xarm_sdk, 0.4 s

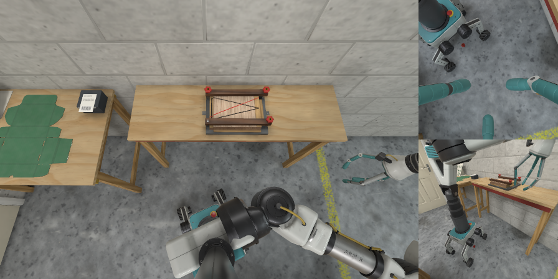R 11 -607 995, 14 31 -94, 31 -91 -26, 52, tips 0 -33 200, 29 16 200, -28 16 200. Base. Head -23 69. Camera 98 -35 1788, 33 -14 -93, -40 -92 -1
arm.set_servo_cartesian([10.7, -607.0, 994.9, -164.8, -12.8, 15.4])
arm.set_gripper_position(255)
arm.move_thumb(0.0, -32.8, 199.6)
arm.move_index(28.6, 16.4, 200.0)
arm.move_middle(-27.8, 15.9, 199.7)
base.move(0.0, 0.0, 0.0)
head.move(-23.4, 68.8)

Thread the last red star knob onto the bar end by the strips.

arm.set_servo_cartesian([9.8, -608.0, 994.3, -164.7, -13.0, 15.4])
arm.move_index(28.6, 16.6, 199.9)
arm.move_middle(-27.7, 16.1, 199.4)
base.move(-81.7, 34.2, 0.1)
